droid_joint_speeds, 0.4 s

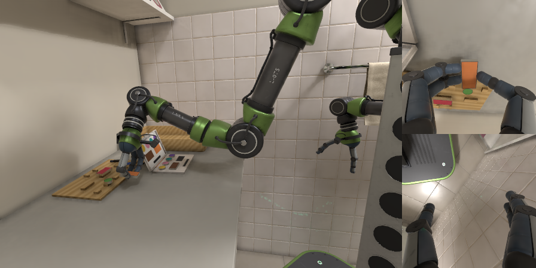R joints 4 -47 136 -1 -110 -4, 175 -226 738, 31 0 -95, 95 0 31, 126, tips 0 -75 146, 12 74 147, -12 74 147. L joints 40 15 99 -46 -108 -95, 397 591 837, 5 13 -99, -75 65 4, 23, tips 0 21 129, 12 -20 131, -12 -18 131. Torso joints 560. Base. Camera -248 741 1130, 81 -52 -26, -56 -83 -5

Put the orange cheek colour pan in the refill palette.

[0.00, 0.00, 0.00, 0.00, 0.00, 0.00, 0.00, 0.000, 0.000, 0.000, 0.000, 0.000, 0.000, 0.000, 0.000, 0.000, -0.20, -0.22, 0.31, 0.06, 0.23, -0.47, 0.93, 0.000, 0.000, 0.000, 0.000, 0.000, 0.000, 0.000, 0.000, 0.000, 0.000, 0.000, 0.000, 0.000]
